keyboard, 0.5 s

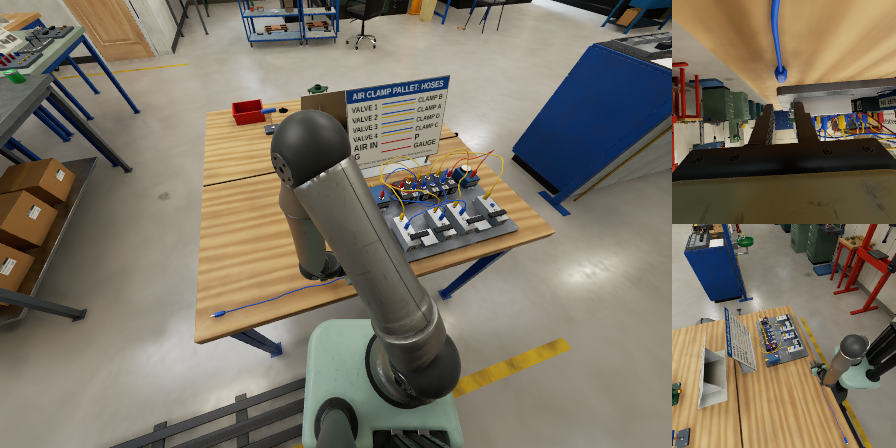R 121 660 309, 81 53 27, -31 0 95, 24. Base. Head 0 55. Camera 715, 0 82 58, 100 0 0

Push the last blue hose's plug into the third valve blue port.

> a2 f26 s1 e1
